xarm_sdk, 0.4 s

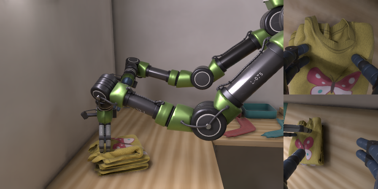R 727 -10 171, 18 58 -80, 48 -76 -44, 89, tips 0 -54 146, 12 52 147, -12 53 147. L 699 195 78, 6 4 -100, 44 -90 -1, 73, tips 0 45 146, 12 -45 147, -12 -44 146. Base. Camera 283 991 467, 31 -92 -23, -95 -31 -3
right.set_servo_cartesian([726.7, -9.6, 171.2, -151.1, -24.7, 19.6])
right.set_gripper_position(603)
right.move_thumb(0.0, -54.0, 145.7)
right.move_index(11.5, 52.3, 146.8)
right.move_middle(-11.5, 52.7, 147.0)
left.set_servo_cartesian([699.0, 194.9, 77.8, -179.6, -3.7, 26.2])
left.set_gripper_position(491)
left.move_thumb(0.0, 45.4, 145.6)
left.move_index(11.5, -44.9, 146.7)
left.move_middle(-11.5, -44.2, 146.3)
base.move(0.0, 0.0, 0.0)

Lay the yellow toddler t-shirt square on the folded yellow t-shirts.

right.set_servo_cartesian([726.8, -9.5, 171.3, -151.1, -24.6, 19.6])
right.move_thumb(0.0, -53.8, 145.6)
right.move_index(11.5, 52.7, 146.8)
right.move_middle(-11.5, 53.0, 147.0)
left.set_servo_cartesian([699.1, 195.5, 63.7, -179.5, -2.2, 25.2])
left.set_gripper_position(507)
left.move_thumb(0.0, 46.7, 145.5)
left.move_index(11.5, -45.0, 146.7)
left.move_middle(-11.5, -45.9, 146.2)
base.move(0.2, 0.1, 0.0)
